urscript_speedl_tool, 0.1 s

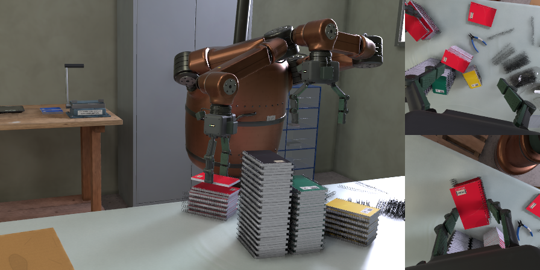R 55 417 1410, -3 100 -4, 49 4 87, 82. L 351 256 1417, 2 99 -14, 97 2 24, 138. Camera 540, 1 21 98, 100 -3 0

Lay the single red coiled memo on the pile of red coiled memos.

speedl(in_tool([0.000, 0.000, 0.000, 0.00, 0.00, 0.00]), a=5) # right
rq_move(124) # right
speedl(in_tool([0.000, 0.000, 0.000, 0.00, 0.00, 0.00]), a=5) # left
rq_move(0) # left
